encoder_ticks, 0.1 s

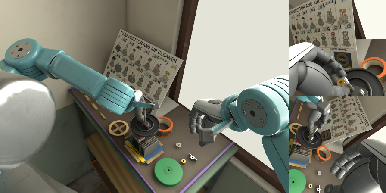R joints 142 80 -84 121 112 -88 15, 400 -305 265, 0 0 -100, 84 54 0, 23, tips 15 28 124, 23 65 125, 7 65 126. L joints 126 -6 -90 94 72 -97 127, 485 -113 168, 15 -21 -97, -91 -41 -5, 13, tips 15 -33 124, 24 -62 125, 6 -61 125. Torso joints 197. Base. Camera 82 -282 620, 71 28 -64, 40 -92 4
3667,2963,1094,3427,3321,1052,2221,23,15,28,124,23,65,125,7,65,126,3483,1977,1018,3120,2868,942,3496,13,15,-33,124,24,-62,125,6,-61,125,197,0,0,2048

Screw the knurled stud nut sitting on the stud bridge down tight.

3670,2960,1096,3425,3324,1049,2223,23,15,28,124,23,65,125,7,65,126,3493,1995,1014,3140,2870,973,3462,10,15,-37,123,24,-61,124,7,-59,124,195,0,0,2048
